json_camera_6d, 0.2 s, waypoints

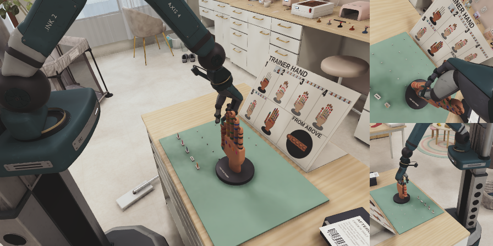R 136 -11 829, -14 90 41, 88 -7 47, 6, tips 22 21 126, 20 44 118, 5 40 64. Base. Camera 685, -12 -80 -58
{"arm": {"position": [0.136, -0.011, 0.829], "rotation": [-0.453, -0.429, 0.781, 0.880, -0.073, 0.470], "gripper": 0.006, "thumb": [0.022, 0.021, 0.126], "index": [0.020, 0.044, 0.118], "middle": [0.005, 0.040, 0.064]}, "base": [0.000, 0.000, 0.000]}

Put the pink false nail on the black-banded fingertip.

{"arm": {"position": [0.136, -0.012, 0.828], "rotation": [-0.454, -0.431, 0.780, 0.879, -0.074, 0.471], "gripper": 0.010, "thumb": [0.020, 0.018, 0.126], "index": [0.020, 0.044, 0.118], "middle": [0.005, 0.040, 0.064]}, "base": [0.000, 0.000, 0.000]}
